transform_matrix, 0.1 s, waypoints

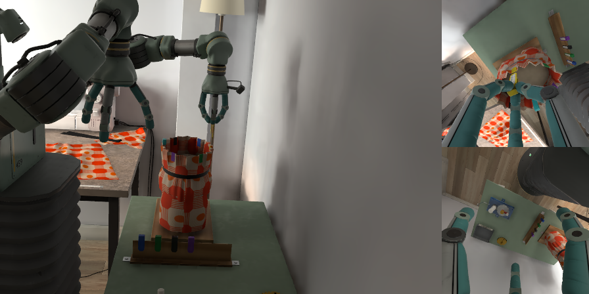R 356 -139 477, 0 0 -100, 0 100 0, 142, tips 0 -82 147, 71 41 147, -71 41 147. L 559 388 375, 0 0 -100, 8 -100 0, 6, tips 0 9 145, 11 -6 145, -11 -6 145. Base. Camera 581 -1113 751, 1 95 -30, 100 2 8
right matrix: -1.000 0.000 -0.003 0.356 0.000 1.000 0.000 -0.139 0.003 0.000 -1.000 0.477; gripper: 0.142; thumb: 0.000 -0.082 0.147; index: 0.071 0.041 0.147; middle: -0.071 0.041 0.147
left matrix: 0.997 0.075 0.002 0.559 0.075 -0.997 0.002 0.388 0.002 -0.002 -1.000 0.375; gripper: 0.006; thumb: 0.000 0.009 0.145; index: 0.011 -0.006 0.145; middle: -0.011 -0.006 0.145
base: 0.000 0.000 0.000

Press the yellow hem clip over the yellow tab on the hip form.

right matrix: -1.000 0.000 -0.002 0.357 0.000 1.000 0.001 -0.140 0.002 0.001 -1.000 0.477
left matrix: 0.997 0.083 -0.005 0.559 0.083 -0.997 0.001 0.388 -0.005 -0.001 -1.000 0.345; gripper: 0.017; thumb: 0.000 -0.008 0.134; index: -0.018 0.007 0.123; middle: 0.018 0.008 0.123
